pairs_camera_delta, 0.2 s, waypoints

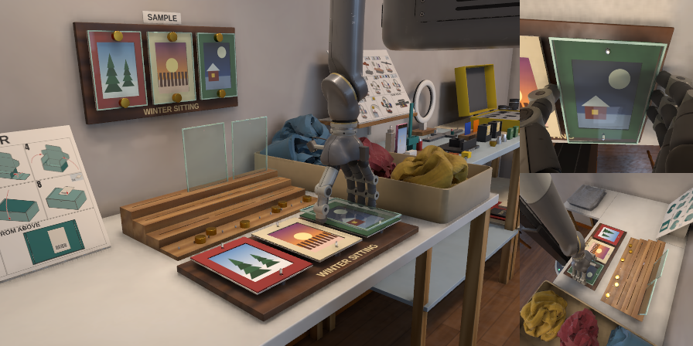R 198 79 1050, 3 97 24, 73 -19 66, 136, tips 0 -81 176, 30 78 178, 0 79 179, -30 78 178. Camera 401, -3 -97 -25

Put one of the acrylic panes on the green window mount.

position x=+0 y=+5 z=+0 rotation rx=+0.0 ry=-0.1 rz=+0.0 grip=-15 thumb thumb_x=+0 thumb_y=+8 thumb_z=+2 index index_x=+0 index_y=-5 index_z=+1 middle middle_x=+0 middle_y=-3 middle_z=+1 ring ring_x=+0 ring_y=-5 ring_z=+1
